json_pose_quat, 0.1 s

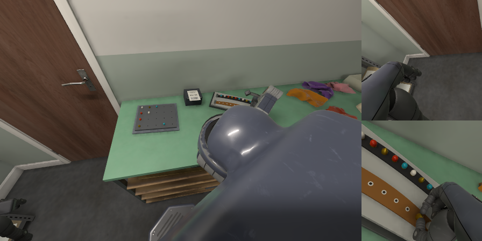R 109 -844 27, 0 0 -100, 32 -95 0, 2, tips 17 34 106, 19 57 108, 6 45 63, -10 43 56, -22 42 51. L 441 220 149, 0 0 -100, -100 0 0, 96, tips 15 12 123, 21 -106 124, 4 -106 125, -13 -107 122, -28 -104 102. Base. Head -50 48. Camera 82 -60 598, 43 -51 -75, -76 -65 0
{"right": {"position": [0.109, -0.844, 0.027], "rotation": [0.002, 0.987, 0.163, 0.000], "gripper": 0.002, "thumb": [0.017, 0.034, 0.106], "index": [0.019, 0.057, 0.108], "middle": [0.006, 0.045, 0.063], "ring": [-0.010, 0.043, 0.056], "little": [-0.022, 0.042, 0.051]}, "left": {"position": [0.441, 0.220, 0.149], "rotation": [0.001, 0.707, -0.707, 0.000], "gripper": 0.096, "thumb": [0.015, 0.012, 0.123], "index": [0.021, -0.106, 0.124], "middle": [0.004, -0.106, 0.125], "ring": [-0.013, -0.107, 0.122], "little": [-0.028, -0.104, 0.102]}, "base": [0.000, 0.000, 0.000], "head": [-0.867, 0.841]}

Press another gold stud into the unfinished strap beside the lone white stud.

{"right": {"position": [0.110, -0.844, 0.033], "rotation": [-0.002, 0.987, 0.163, -0.001], "gripper": 0.006, "thumb": [0.017, 0.031, 0.107], "index": [0.019, 0.060, 0.108], "ring": [-0.010, 0.043, 0.057], "little": [-0.022, 0.041, 0.052]}, "left": {"position": [0.442, 0.219, 0.150]}, "head": [-0.865, 0.841]}
